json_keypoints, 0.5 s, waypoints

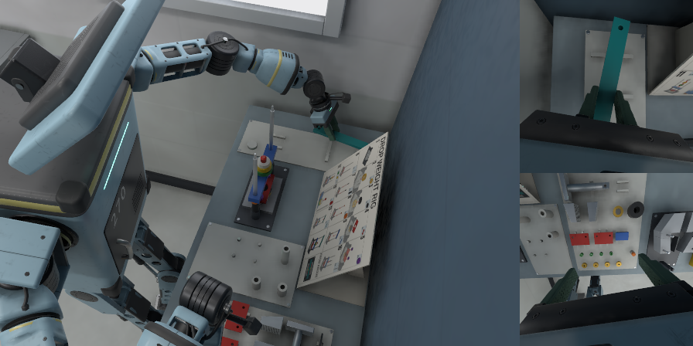R 321 -260 255, 0 0 -100, 0 -100 0, 110. L 600 477 73, 44 -17 -88, -37 -93 0, 29. Base. Camera 432 -503 1182, -5 58 -81, 100 9 1
{"right": {"points": [320.7, -259.7, 374.6, 320.7, -194.7, 254.6, 320.6, -324.7, 254.6]}, "left": {"points": [547.8, 496.7, 178.6, 591.2, 453.6, 72.4, 609.3, 499.6, 72.7]}, "base": [0.0, 0.0, 0.000]}

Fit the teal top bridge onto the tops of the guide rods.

{"right": {"points": [320.2, -259.9, 374.0, 320.2, -194.8, 254.1, 320.0, -324.8, 254.0]}, "left": {"points": [478.1, 495.2, 285.8, 502.9, 440.9, 179.9, 530.5, 467.0, 179.9]}}
